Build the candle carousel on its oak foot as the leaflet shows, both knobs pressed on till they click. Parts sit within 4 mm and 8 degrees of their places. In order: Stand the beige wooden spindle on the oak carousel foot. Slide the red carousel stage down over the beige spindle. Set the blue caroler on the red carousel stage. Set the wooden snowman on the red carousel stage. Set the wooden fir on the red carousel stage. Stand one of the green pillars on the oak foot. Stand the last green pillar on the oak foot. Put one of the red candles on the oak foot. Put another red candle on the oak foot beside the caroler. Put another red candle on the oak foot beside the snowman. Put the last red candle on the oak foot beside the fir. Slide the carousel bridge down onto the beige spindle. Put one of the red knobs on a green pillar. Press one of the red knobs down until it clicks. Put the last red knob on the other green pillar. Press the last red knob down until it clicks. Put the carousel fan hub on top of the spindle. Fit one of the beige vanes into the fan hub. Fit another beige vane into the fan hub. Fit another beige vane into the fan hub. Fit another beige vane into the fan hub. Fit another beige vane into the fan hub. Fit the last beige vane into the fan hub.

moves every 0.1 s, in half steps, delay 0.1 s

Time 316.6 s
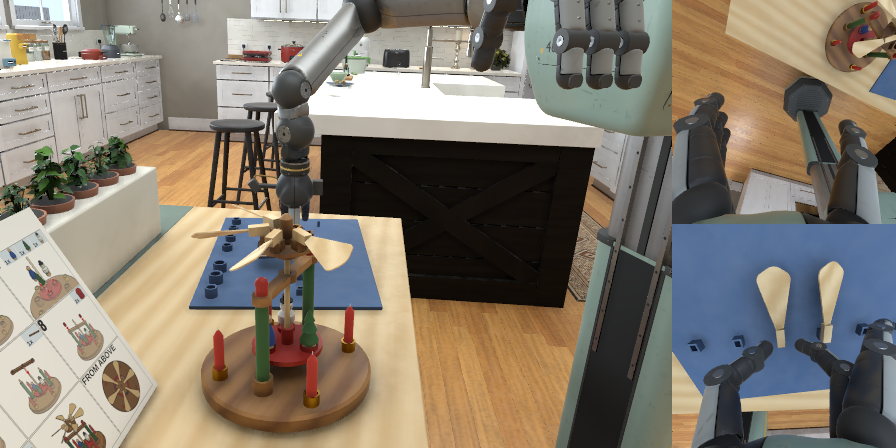C520 R480605519500600506494494600025t500478644i523596634m500520647r477598633e515489562 L538505358501600499473501596126t500576645i523426647m500426647r477426647e609426333

hold
hold
R501498498r500504496
R502498497
Rr500506494
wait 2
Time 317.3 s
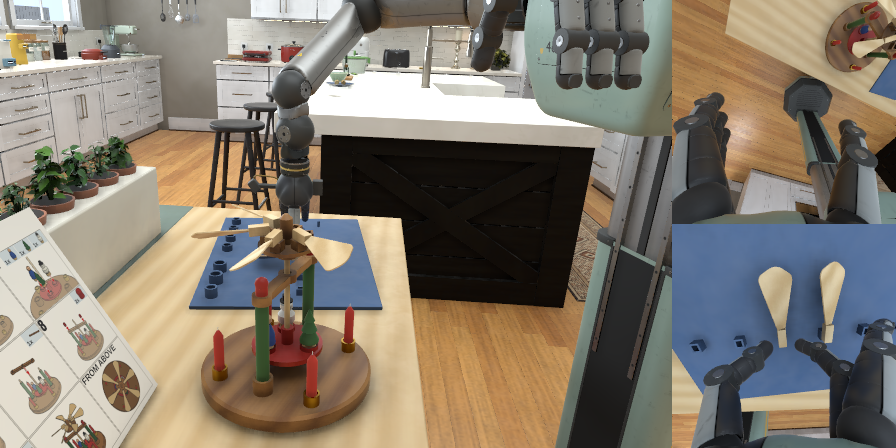C520 R480605519500600506494494600025t500478644i523596634m500520647r477598633e514489562 L538505358501600499473501596126t500576645i523426647m500426647r477426647e609426333

R501512498r500504496
R502526497
R504532498
R503528500
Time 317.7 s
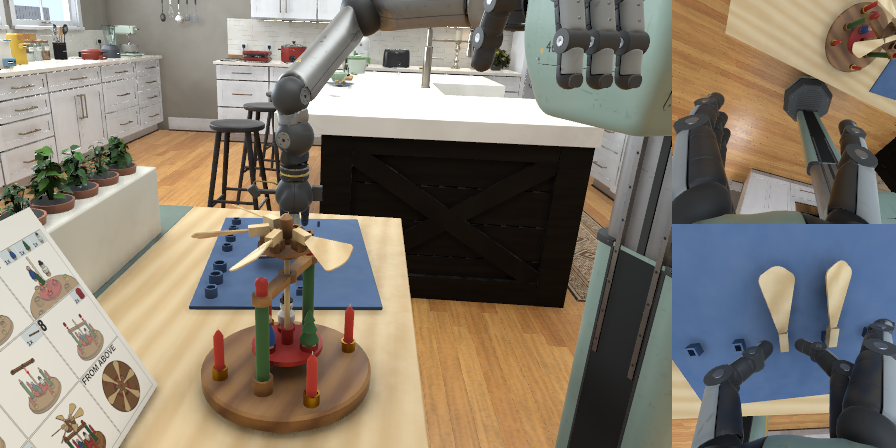C520 R480609518500600506494494600025t500478644i523596634m500520647r477599633e514490561 L538505358501600499473501596126t500576645i523426647m500426647r477426647e609426333

R502516501
Rr500504496
hold
R501498498t500501500i500506495m500498500
Rm500497499
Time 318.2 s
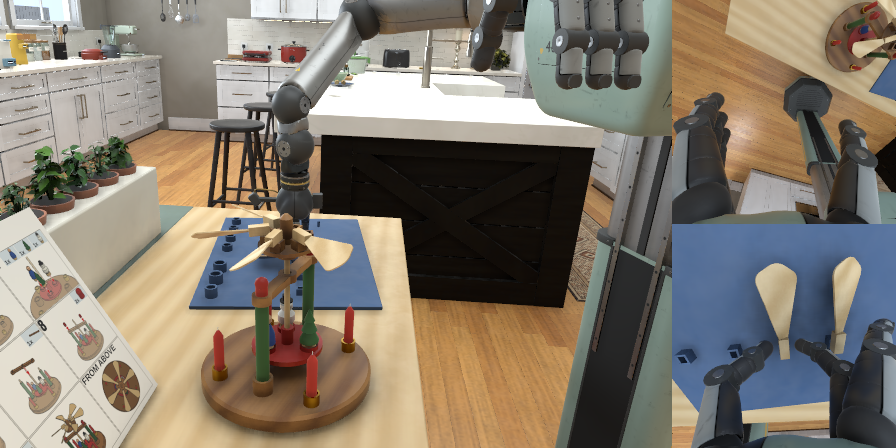C520 R480612519500600506494494600025t500478644i523596634m500520647r477598633e513492560 L538505358501600499473501596126t500576645i523426647m500426647r477426647e609426333

Rt500507498i500504497m500488496r500503498
Rt500502500i500503497m500499500r500504496
Rt500505499i500501499m500493498r500503497
Rt500499501i500502498m500505502r500503497
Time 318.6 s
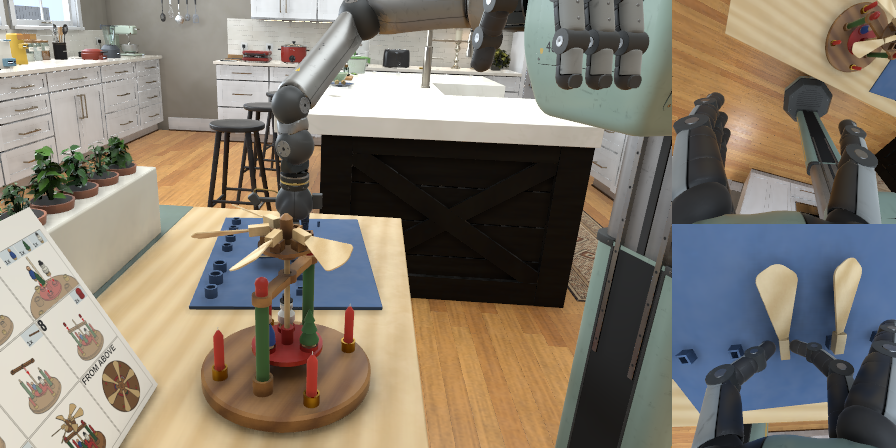C520 R480612518500600506494494600016t500481644i523601631m500514645r477599632e513492559 L538505358501600499473501596126t500576645i523426647m500426647r477426647e609426333

Ri500501499
hold
hold
R502502501
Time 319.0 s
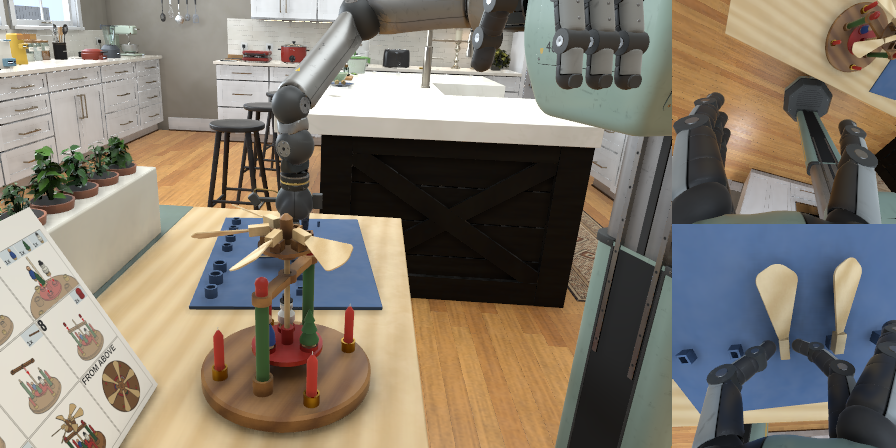C520 R480612518500600506494494600018t500481644i523602629m500517646r477602629e513492559 L538505358501600499473501596126t500576645i523426647m500426647r477426647e609426333

R503504502t500501500m500499500
Rt500504500m500495500
hold
Rt500504500m500495500
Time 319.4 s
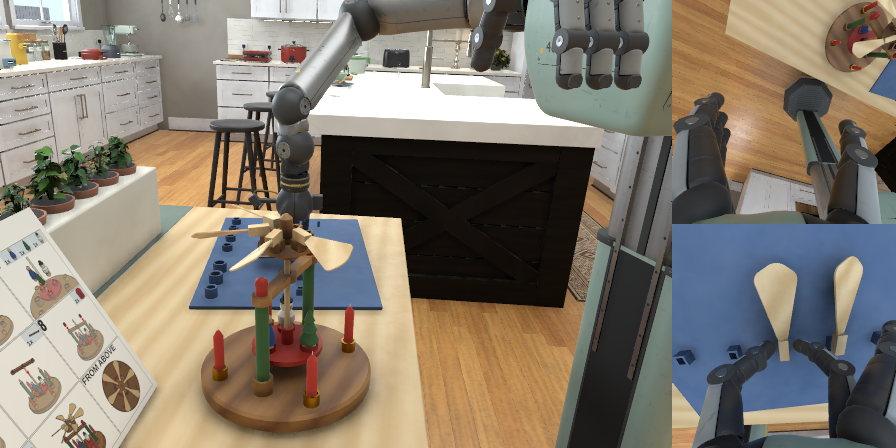C520 R480613519500600506494494600019t500481645i523602629m500518646r477602629e513493559 L538505358501600499473501596126t500576645i523426647m500426647r477426647e609426333

Rt500504500m500495500
Rt500504500m500495500
Rt500501500m500499499
Rt500510495i500497503m500482491r500497503
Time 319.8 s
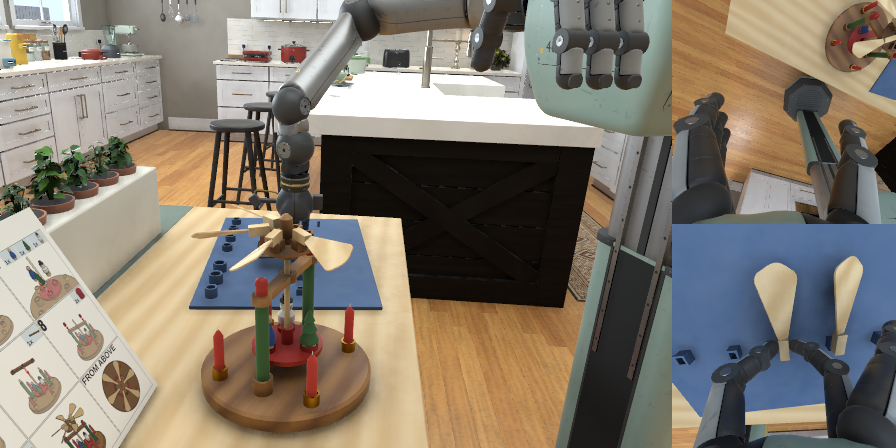C520 R480613519500600506494494600010t500485645i523602629m500513647r477602629e513493559 L538505358501600499473501596126t500576645i523426647m500426647r477426647e609426333

Rt500521489i500494505m500467480r500494505
Rt500528483m500459471
Rt500527484i500494505r500494505
Rt500527484i500494505r500494505
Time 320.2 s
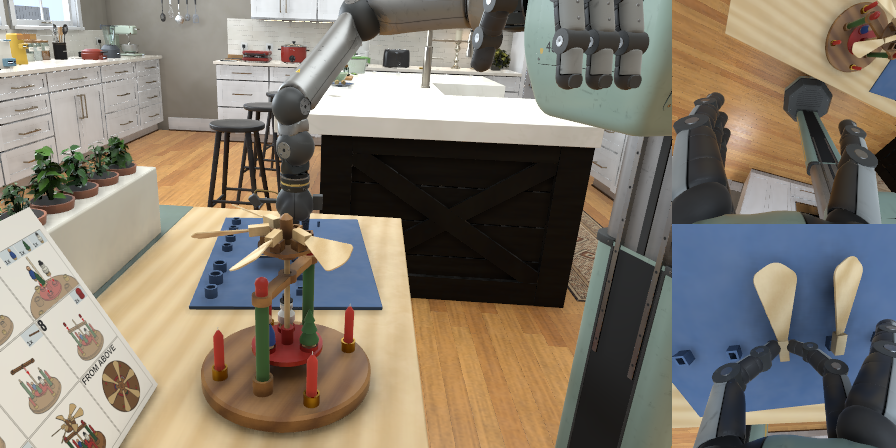C520 R480613519500600506494494600005t500487644i523598633m500510646r477598633e513493559 L538505358501600499473501596126t500576645i523426647m500426647r477426647e609426333

Ri500493505r500493505
Ri500493505r500493505
Rr500494504
R500496500i500495503r500494504
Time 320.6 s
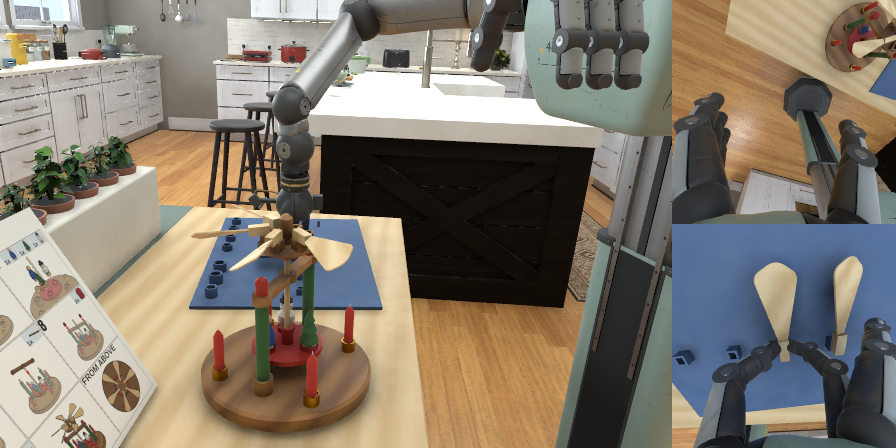C520 R480613519500600506494494600005t500488643i523590639m500510645r477591639e513493559 L538505358501600499473501596126t500576645i523426647m500426647r477426647e609426333

R500480500
R500462500
R503440500i500497501r500499500
R504420498
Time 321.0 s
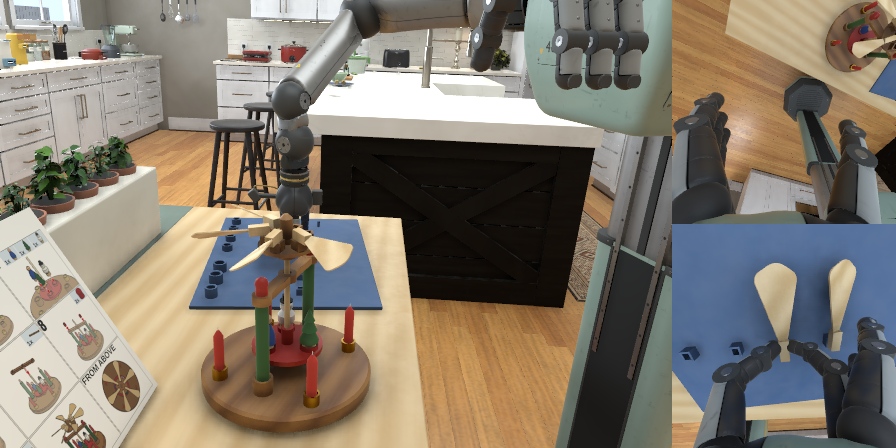C520 R480609519500600506494494600005t500488643i523586642m500510645r477585642e514491561 L538505358501600499473501596126t500576645i523426647m500426647r477426647e609426333

R503402490500504500500i500497501
R503390482500510500500i500496502r500497501e507448508
R504394475500528500500t500526485i500495502r500496502
R504402465500546500500
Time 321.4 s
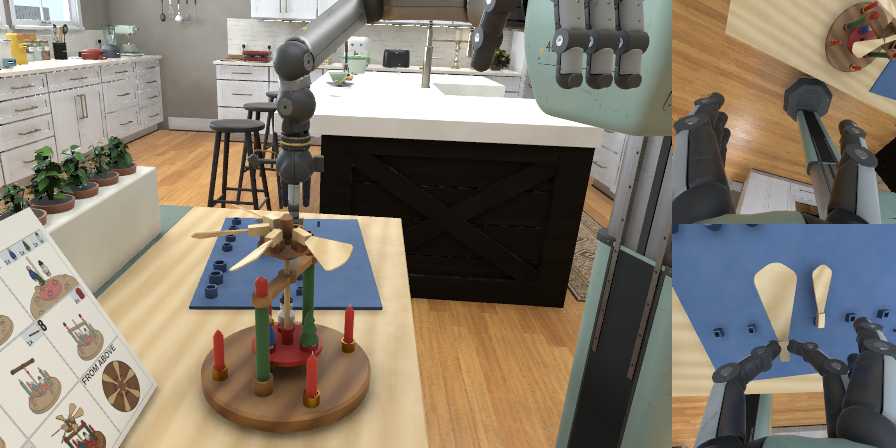C520 R480589517499600506497494600005t500488643i523582643m500510645r477584642e517482565 L538505358501600499473501596126t500576645i523426647m500426647r477426647e609426333

R506416452502554501500i500497501r500496502e483460472
R506426439502556501500e474442452
R506438426503556500500e468442440
R510454414500556500500e466450429
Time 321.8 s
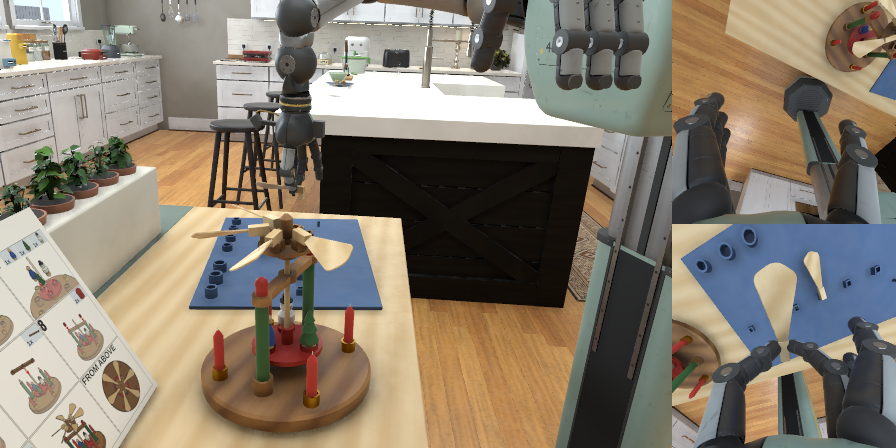C520 R481570507500600506535494594005t500488643i523578645m500510645r477579645e514472561 L538505358501600499473501596126t500576645i523426647m500426647r477426647e609426333

R512470409502556501500e465462420
R512478406502556501500e464476415
R510482404500556500500e470476411
R510484404500556500500e474480412
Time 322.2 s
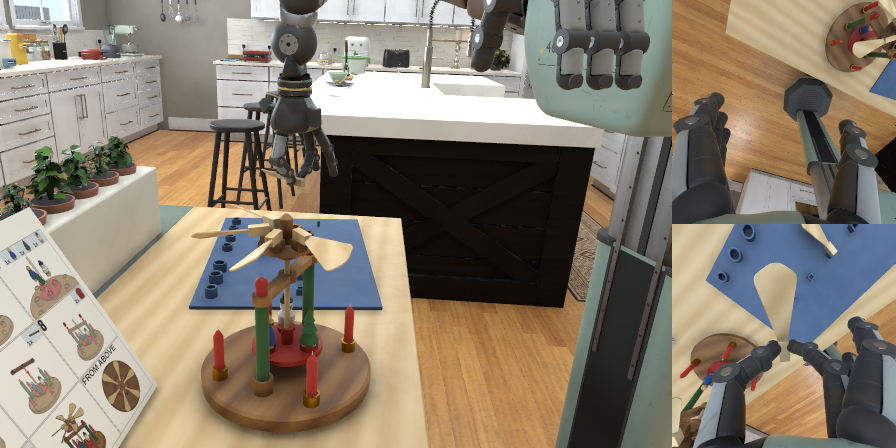C520 R483563487502600507570494571005t500488643i523578645m500510645r477579645e507463544 L538505358501600499473501596126t500576645i523426647m500426647r477426647e609426333

R510484407502556501500e478490413
R513484407502556501500e485484411
R510482407500556500500e490488411
R510482404500556500500e492496416
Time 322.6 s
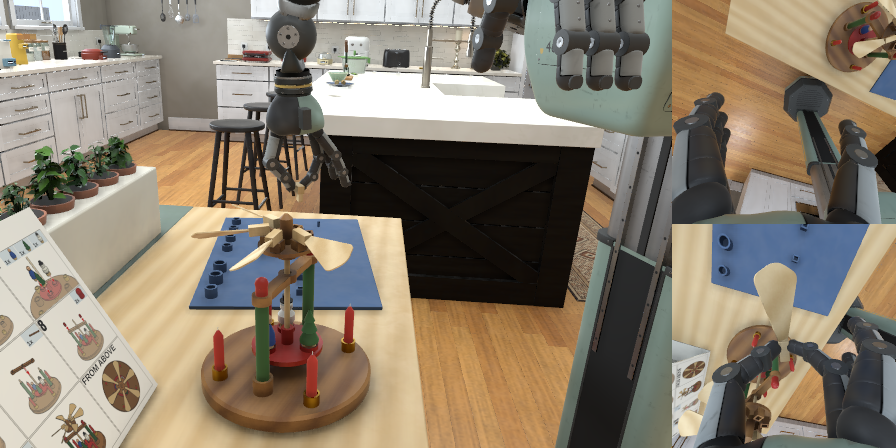C520 R485559466504600507593493536005t500488643i523578645m500510645r477579645e503459525 L538505358501600499473501596126t500576645i523426647m500426647r477426647e609426333

R510486407501554498500e498490413
R510484407503554500500e501496413
R510484414502552501500e503506424
R510486422500548500500e506504429
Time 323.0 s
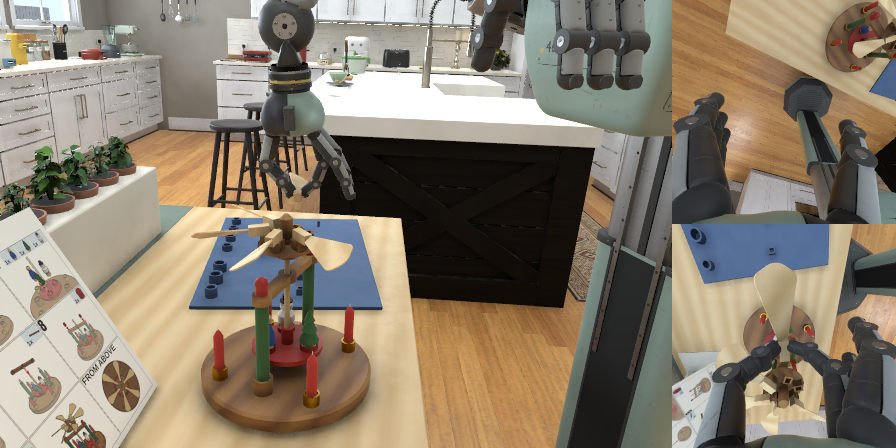C520 R486556448507600506600493500005t500488643i523578645m500510645r477579645e502457506 L538505358501600499473501596126t500576645i523426647m500426647r477426647e609426333

R506488439500538500500e511494440
R506492459500526500500e508496456
R505498481500514500500
hold
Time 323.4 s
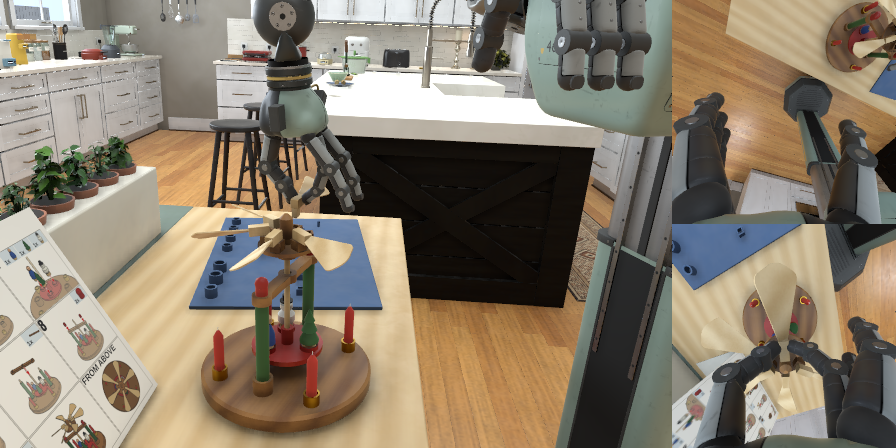C520 R488554431509599505594493466005t500488643i523578645m500510645r477579645e504456494 L539505357501600500473501596126t500576645i523426647m500426647r477426647e609426333

R500502503
hold
hold
hold
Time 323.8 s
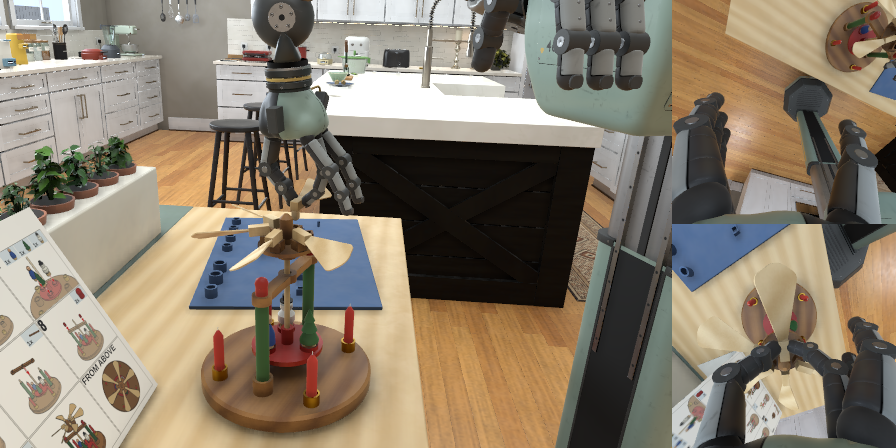C520 R488554430509599505593493464005t500488643i523578645m500510645r477579645e504457493 L538505358501600500473501596126t500576645i523426647m500426647r477426647e609426333

hold
hold
R502498507
hold
hold
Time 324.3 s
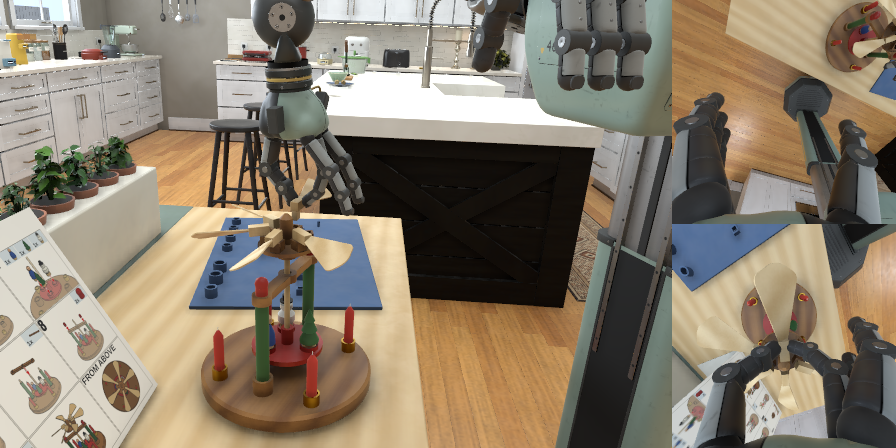C520 R488554430509599505593493464005t500488643i523578645m500510645r477579645e504457493 L539505358501600500473501596126t500576645i523426647m500426647r477426647e609426333

hold
hold
R500504503498500499500
R499508504
R499508504498502499500
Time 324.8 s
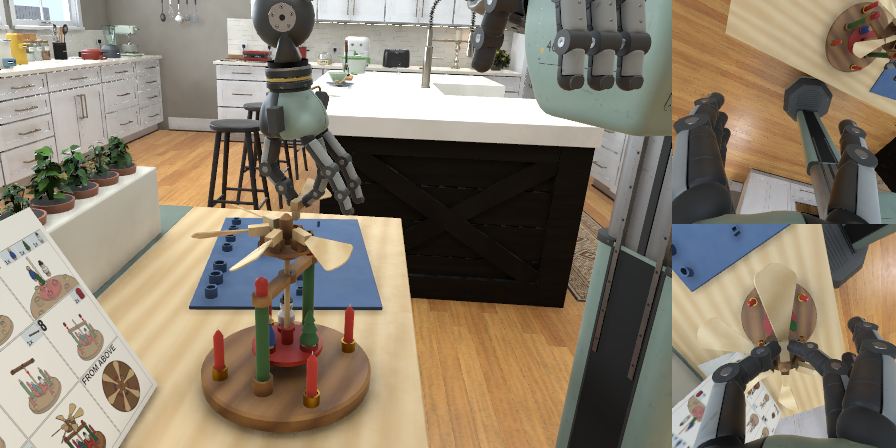C520 R488555430510599504593493464005t500488643i523578645m500510645r477579645e504457493 L539505358501600500473501596126t500576645i523426647m500426647r477426647e609426333

hold
hold
hold
hold
hold
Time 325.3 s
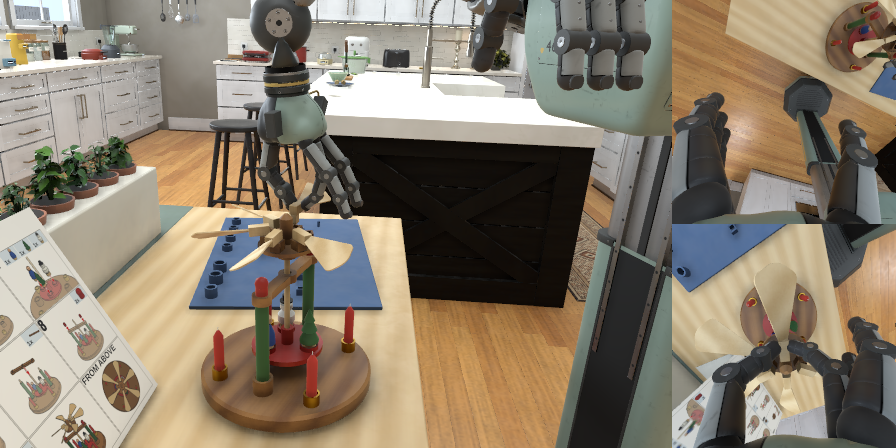C520 R488556430510599503593492463005t500488643i523578645m500510645r477579645e503458494 L538505358501600500473501596126t500576645i523426647m500426647r477426647e609426333

hold
R500504503500498500500
R500510503
R503512502500498500500
R503512502
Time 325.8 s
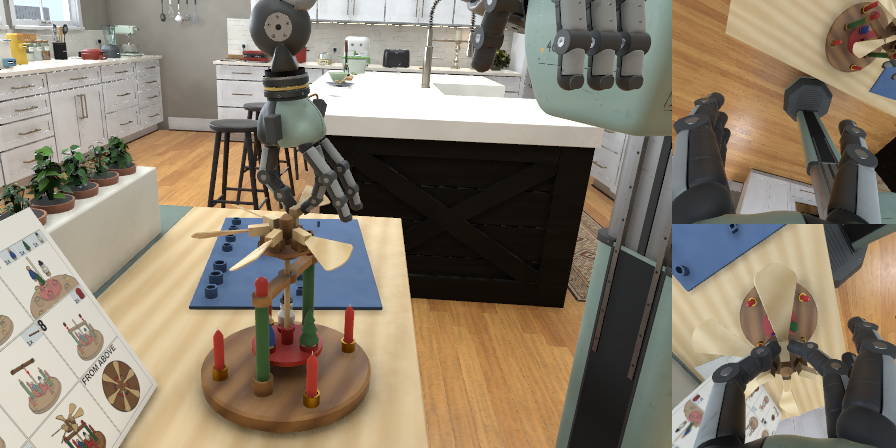C520 R487557430510599504593492464005t500488643i523578645m500510645r477579645e503459493 L538505358501600500473501596126t500576645i523426647m500426647r477426647e609426333

hold
hold
hold
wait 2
R502502504500502500500
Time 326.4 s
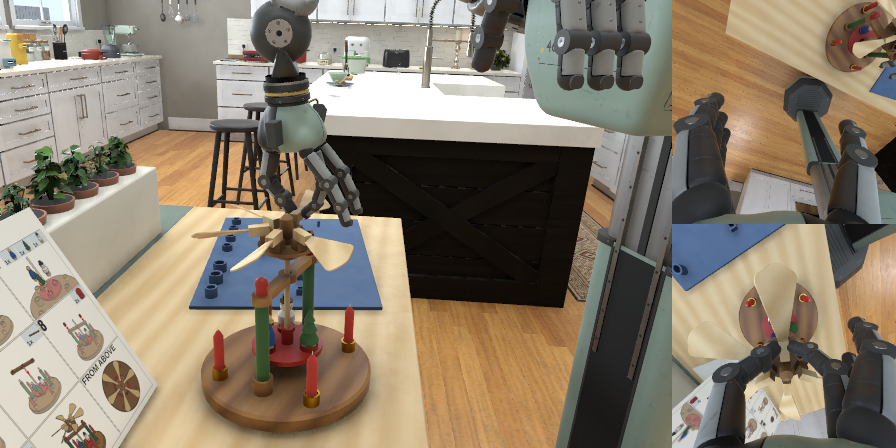C520 R488559430510599504593492465005t500488643i523578645m500510645r477579645e503460493 L538505358501600500473501596126t500576645i523426647m500426647r477426647e609426333

R502506504500504500500
R503508502500504500500
R502508501t500520490m500468481r500499500
Rt500507497m500488495
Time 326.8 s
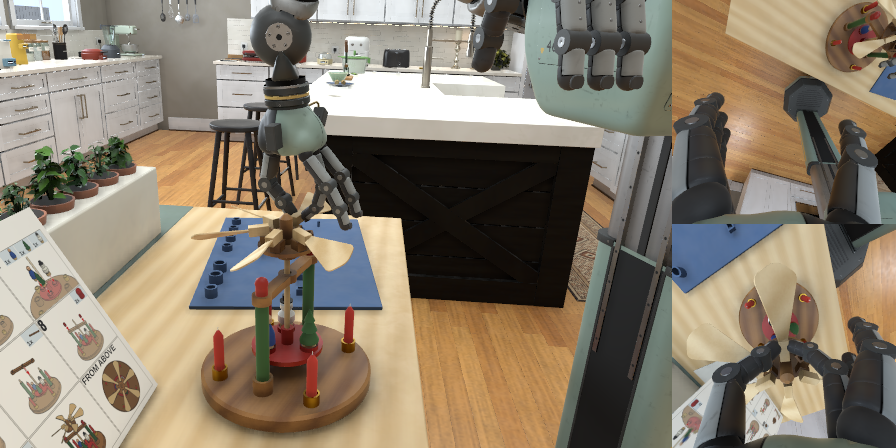C520 R488560430510599504592492463005t500488643i523578645m500510645r477579645e503461493 L538505358501600500473501596126t500576645i523426647m500426647r477426647e609426333

Rt500499500m500500501r500501500
Rm500501500r500501500
Rt500499500
R502500504m500500499
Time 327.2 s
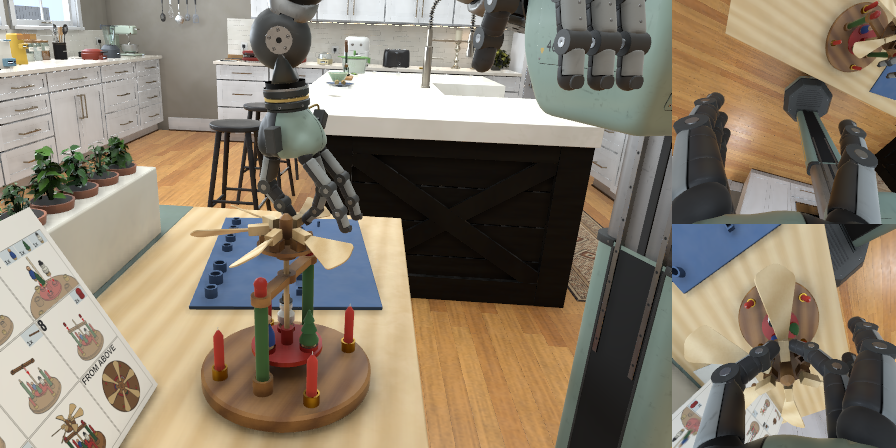C520 R488561430510599504592492463009t500486644i523578645m500513647r477579645e503461493 L539505358501600500473501596126t500576645i523426647m500426647r477426647e609426333

Rt500497500m500501499
Rm500502499
hold
Ri500506497m500502500r500505497
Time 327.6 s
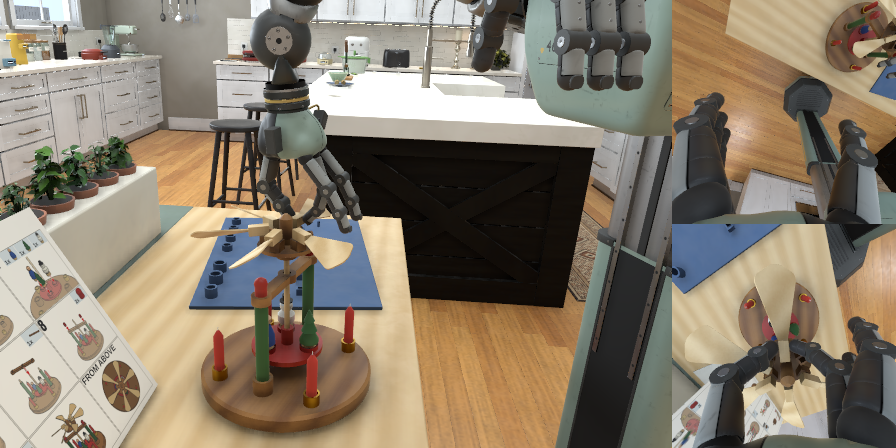C520 R488561430510599504592492463012t500484644i523578645m500514646r477579645e503461493 L538505358501600500473501596126t500576645i523426647m500426647r477426647e609426333

Ri500513493m500502501r500513492
Rt500498501i500514492m500502501r500514492
Ri500517489r500513491
Ri500513491r500511492
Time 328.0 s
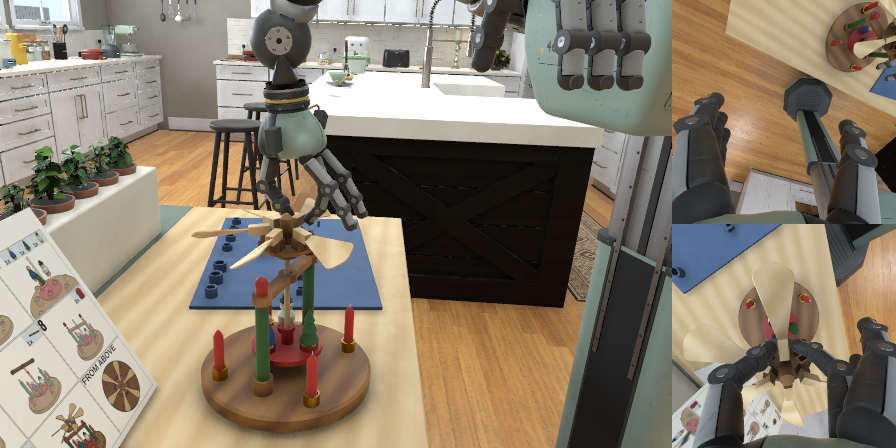C520 R488561430510599504592492463016t500483644i523588640m500516646r477589639e503461493 L538505358501600500473501596126t500576645i523426647m500426647r477426647e609426333

Ri500510493m500501500r500509493
R502494501t500498500i500505496m500502500
R502478501t500496500m500504500r500504497
R501460508t500498500m500502500
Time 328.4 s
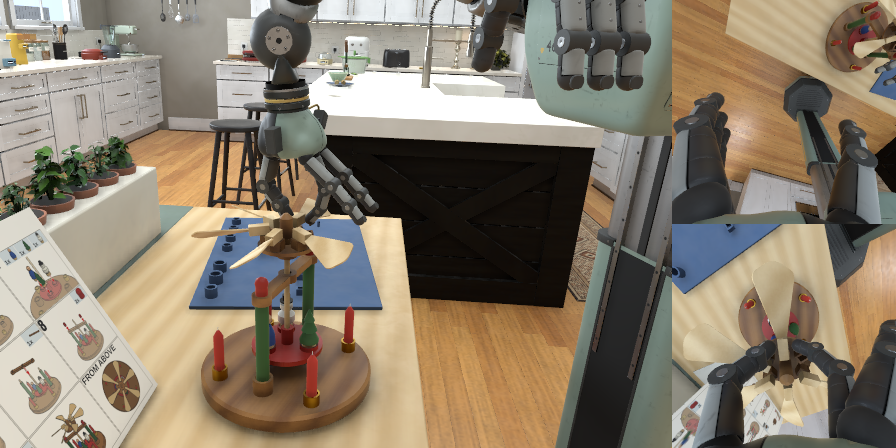C520 R488561430510599504592492463018t500482645i523601630m500517646r477600632e503461493 L538505358501600500473501596126t500576645i523426647m500426647r477426647e609426333

R500444533499506502500t500498500i500502498m500502500r500501499
R497440563496514502500
R493458595495524504500e500476606
R491480617495532504500e503492628
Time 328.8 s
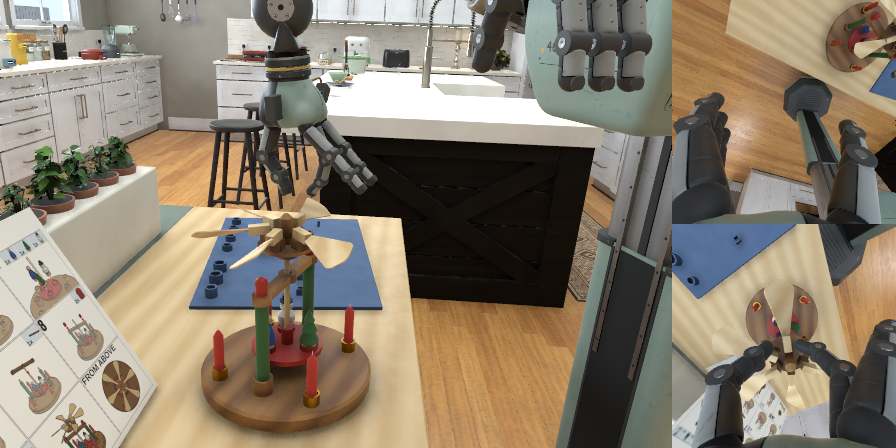C520 R487551434510599503591492460023t500479645i523600632m500520646r477602630e503455502 L538505357501600500473500596126t500576645i523426647m500426647r477426647e609426333

R492496625493534502500i500504497e510506636
R494504624494532505500e519512630
R493510621495534506500i500502498e528518625
R493510621495534506500e538522622
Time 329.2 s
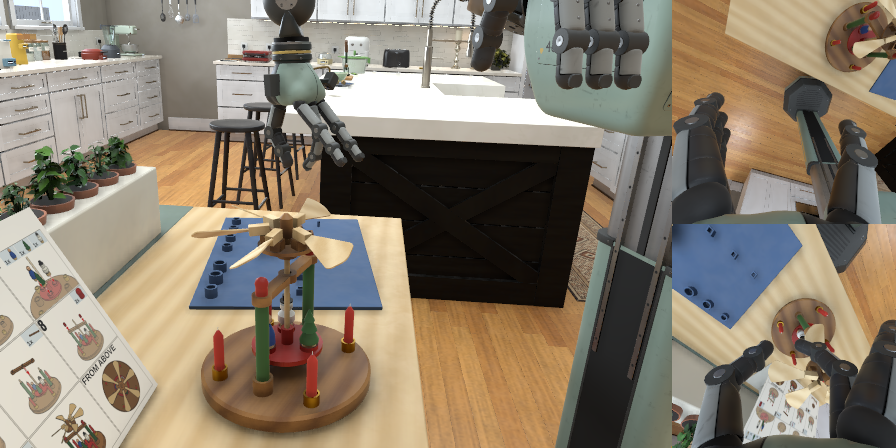C520 R485548459506600496580492440024t500478645i523602630m500520646r477602629e505455532 L538505358501600500473501596126t500576645i523426647m500426647r477426647e609426333

R495508622496532505500e547524616
R494508624496532505500e554528607
R492510622495534506500e562532600
R493510621497534508500e568536595
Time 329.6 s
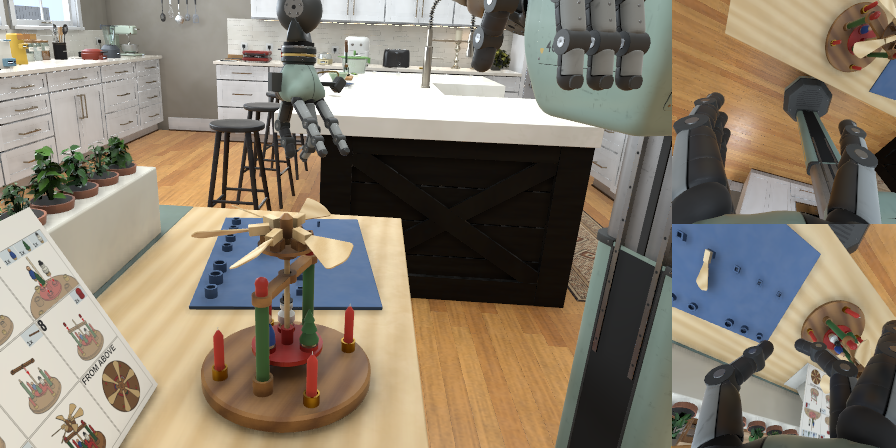C520 R483551489499600490560493420024t500478645i523603629m500520646r477602629e516460559 L538505358501600500473501596126t500576645i523426647m500426647r477426647e609426333

R493512621498534509500e571538585
R493520618498534509500
R495540609498534509500
R497566593500532507500
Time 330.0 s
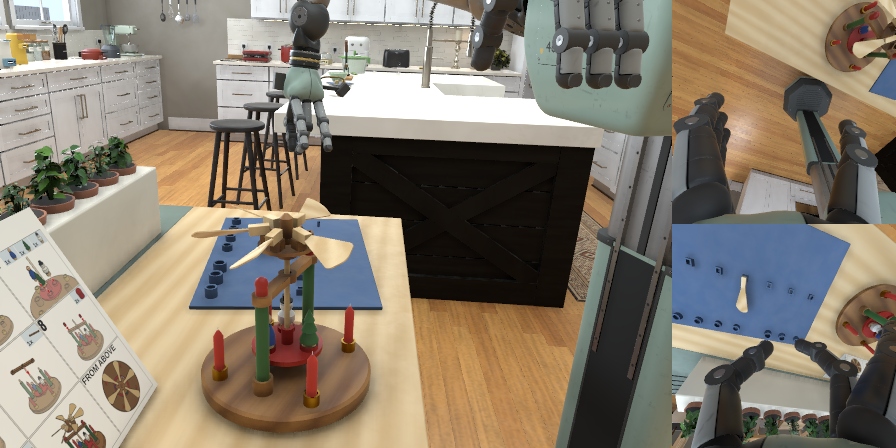C520 R481554515491599488538493408024t500478645i523603629m500520646r477602629e533470579 L538505358501600500473501596126t500576645i523426647m500426647r477426647e609426333

R498590572500534507500
R498602552501532508500
R500610536501524508500e510538507 Le497500500
R503614522501516506500e496532499
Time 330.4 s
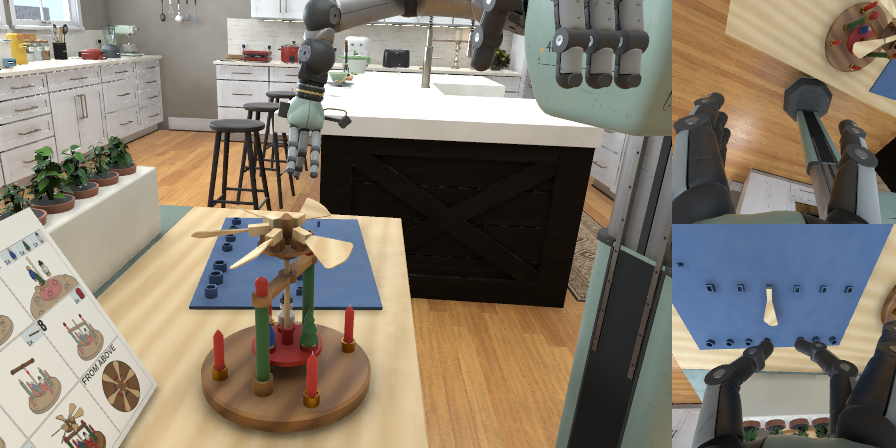C520 R480573532483598491515493401024t500478645i523603629m500520646r477602629e542480587 L538505358501600499473501596126t500576645i523426647m500426647r477426647e609426333

R503610512499508504500e483528489
R501602506e475526483
R503582502e475522483
R502558497e477514485
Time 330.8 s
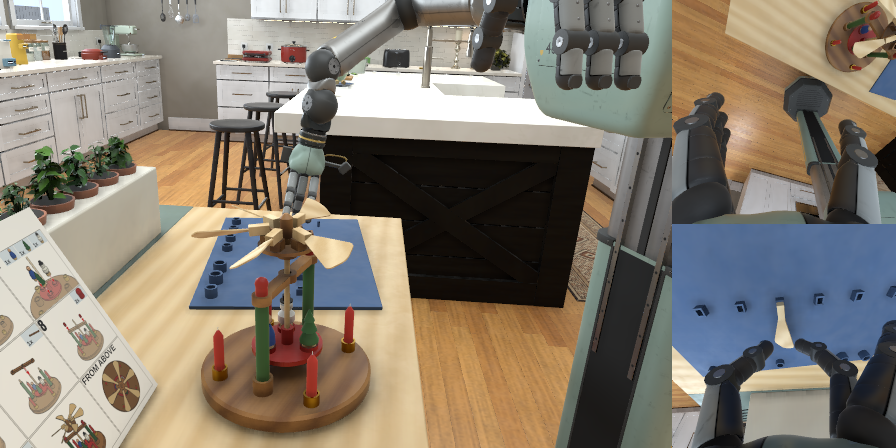C520 R480595536480598493507494400024t500478645i523603629m500520646r477602629e539487585 L538505358501600499473501596126t500576645i523426647m500426647r477426647e609426333

R502534497500500500500e484516488
R502512497
hold
hold
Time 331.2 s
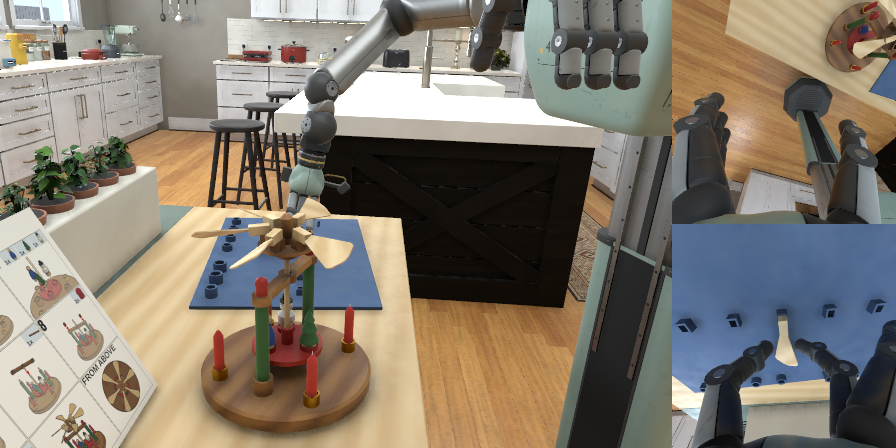C520 R480606536480598493507494400024t500478645i523603629m500520646r477602629e536490583 L538505358501600499473501596126t500576645i523426647m500426647r477426647e609426333

hold
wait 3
R501498496
hold
hold
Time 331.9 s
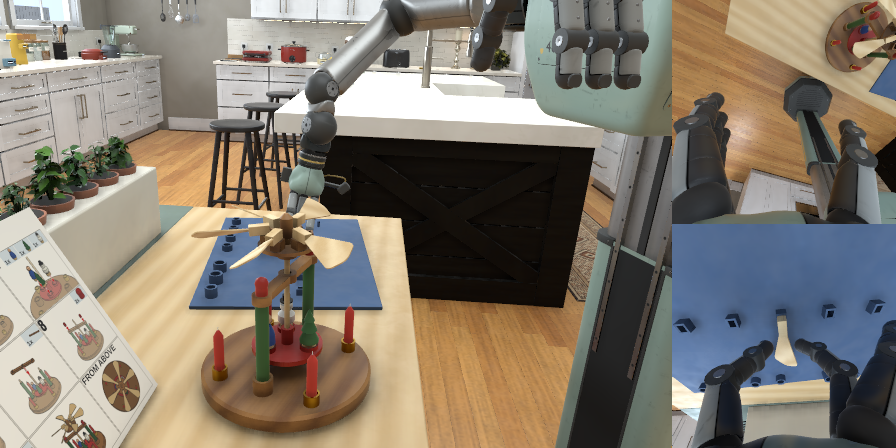C520 R480606536480598492507494400024t500478645i523603629m500520646r477602629e536490583 L538505358501600499473501596126t500576645i523426647m500426647r477426647e609426333

hold
R502512497
R501524496
R501530498
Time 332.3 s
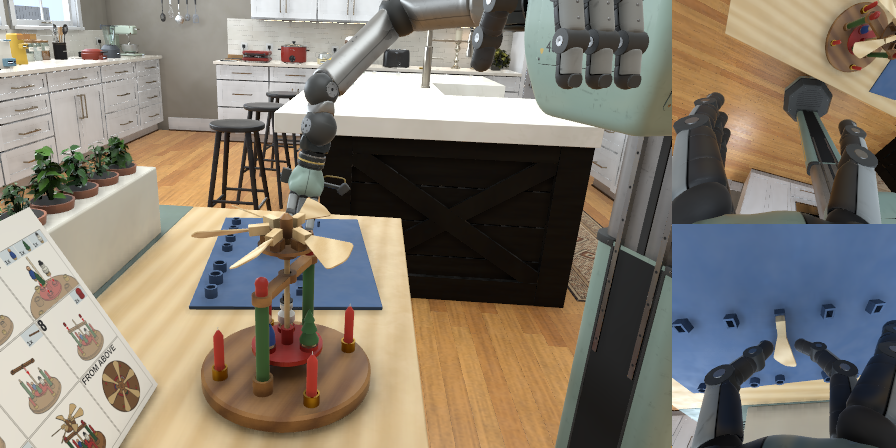C520 R479607535480598492507494400024t500478645i523603629m500520646r477602629e535490582 L538505358501600499473501596126t500576645i523426647m500426647r477426647e609426333

R502526501
R503516500
R503504500500500503500
hold
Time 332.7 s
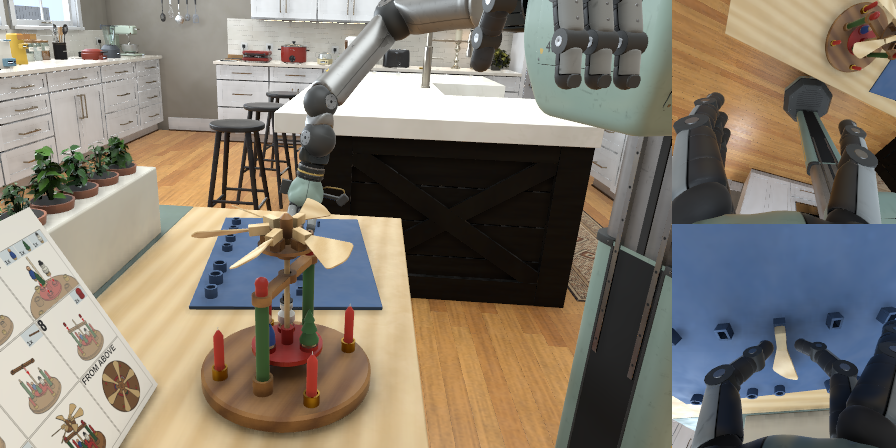C520 R479613535480598492507494400024t500478645i523603629m500520646r477602629e533492580 L538505358501600499473501596126t500576645i523426647m500426647r477426647e609426333

R503498500
hold
hold
Rt500505499i500498502m500493498r500499501
Rt500501500i500499500m500499500r500501500
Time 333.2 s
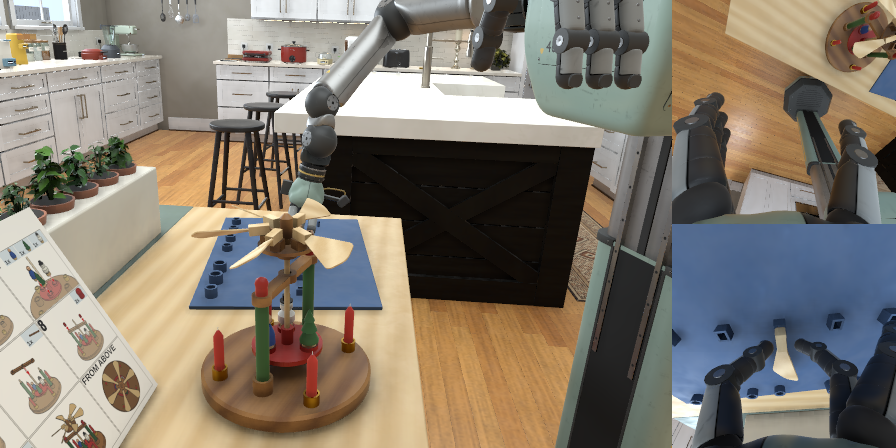C520 R479613535479598493507494400024t500478645i523603629m500520646r477602629e533492581 L538505358501600499473501596126t500576645i523426647m500426647r477426647e609426333

Rt500503499i500499501m500495499r500500501
Rt500509497i500496503m500488496r500496504
Rt500501500i500501499m500499500r500499500
Rt500498501m500504502r500501499
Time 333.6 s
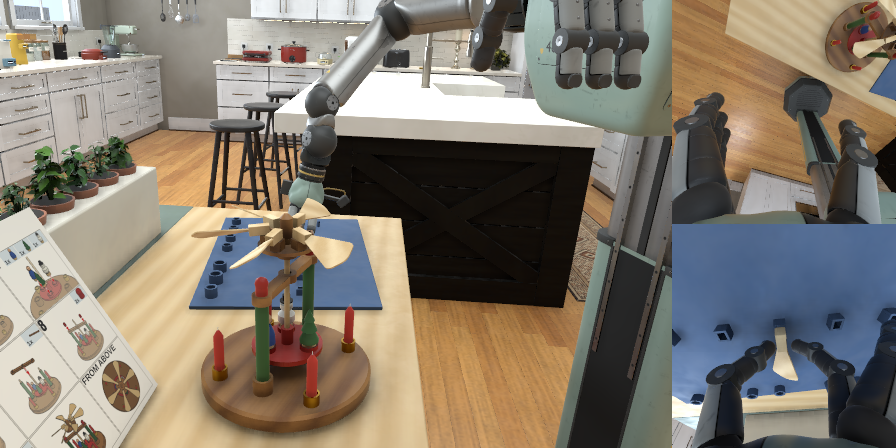C520 R479613535479598493507494400014t500482644i523601630m500514645r477601630e533492581 L538505358501600499473501596126t500576645i523426647m500426647r477426647e609426333

Rt500496502m500508503
Rm500504501
hold
hold
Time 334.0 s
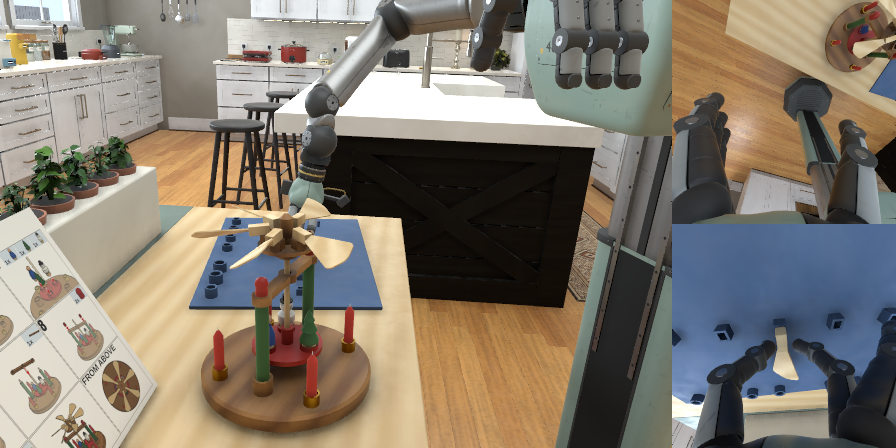C520 R479613535479598493507494400020t500480645i523602629m500518646r477603629e533492581 L538505358501600499473501596126t500576645i523426647m500426647r477426647e609426333

R502500501
R500504503t500502500m500499500
Rt500506500m500496501
hold
Rt500506500m500495500
